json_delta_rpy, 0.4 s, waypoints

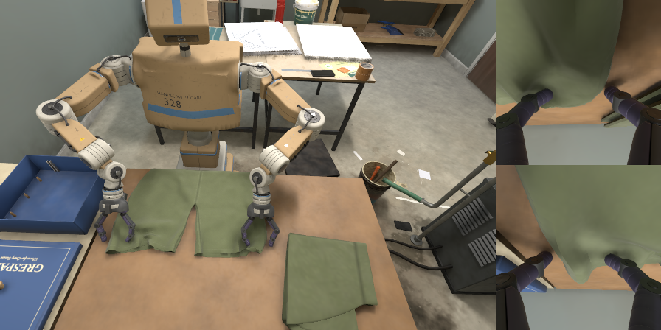R 584 -194 815, 62 0 -79, 0 100 0, 64, tips 0 -40 146, 0 40 146. L 582 298 816, 62 1 -79, -1 100 0, 63, tips 0 40 146, 0 -39 146. Base. Camera 936 232 1630, -66 2 -75, -2 100 4

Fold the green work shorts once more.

{"right": {"position": {"x": 0.0, "y": -0.2, "z": -1.3}, "rotation": {"roll": -0.1, "pitch": 0.1, "yaw": 0.0}, "grip": 0.45, "thumb": {"thumb_x": 0.0, "thumb_y": 5.0, "thumb_z": 0.0}, "index": {"index_x": 0.0, "index_y": -5.0, "index_z": 0.4}}, "left": {"position": {"x": -0.1, "y": 0.1, "z": -1.3}, "rotation": {"roll": 0.1, "pitch": 0.1, "yaw": 0.0}, "grip": 0.45, "thumb": {"thumb_x": 0.0, "thumb_y": -5.0, "thumb_z": 0.0}, "index": {"index_x": 0.0, "index_y": 5.0, "index_z": 1.3}}, "base": {"forward": 0.2, "left": 0.2, "turn_left": 0.0}}
